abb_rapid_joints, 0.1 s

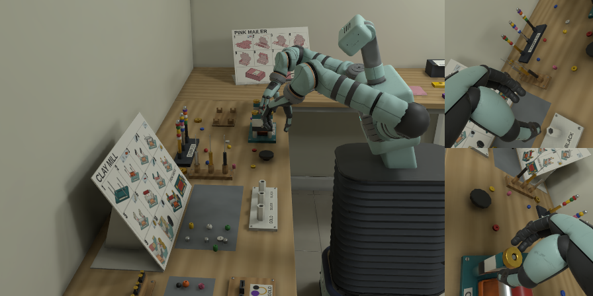R joints 103 62 -60 122 106 -81 61, 478 -42 122, 0 0 -100, 65 76 0, 36, tips 13 14 105, 20 63 105, 5 64 105. L joints 82 119 -40 114 144 -80 24, 452 360 228, 0 0 -100, -91 43 0, 40, tips 12 -13 104, 20 -66 105, 5 -66 105. Torso joints 127. Base. Camera 468 1680 783, 10 -90 -43, -99 -10 -2
T_ROB_R: MoveAbsJ [102.5,62.4,-59.8,122.3,105.8,-80.7,61.3], vmax, fine, tool0;
T_ROB_R: g_MoveTo 36.3;
T_ROB_R: Set_thumb [12.6,14.5,104.7];
T_ROB_R: Set_index [19.9,63.2,105.2];
T_ROB_R: Set_middle [5.4,63.5,105.2];
T_ROB_L: MoveAbsJ [81.5,119.5,-39.7,113.7,143.7,-80.3,24.3], vmax, fine, tool0;
T_ROB_L: g_MoveTo 40.3;
T_ROB_L: Set_thumb [12.5,-13.0,104.2];
T_ROB_L: Set_index [19.8,-65.8,104.7];
T_ROB_L: Set_middle [5.0,-65.9,105.1];
Set_torso [127.1];
Set_base [0.0,0.0,0.0];

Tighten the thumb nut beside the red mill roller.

T_ROB_R: MoveAbsJ [103.5,62.4,-60.7,122.9,104.8,-81.6,65.1], vmax, fine, tool0;
T_ROB_R: g_MoveTo 36.5;
T_ROB_R: Set_thumb [13.3,14.4,104.4];
T_ROB_R: Set_index [19.2,64.1,105.9];
T_ROB_L: g_MoveTo 39.9;
T_ROB_L: Set_thumb [12.6,-12.8,104.0];
T_ROB_L: Set_index [19.7,-66.2,104.7];
T_ROB_L: Set_middle [5.0,-66.1,105.1];
Set_base [0.0,0.1,0.0];
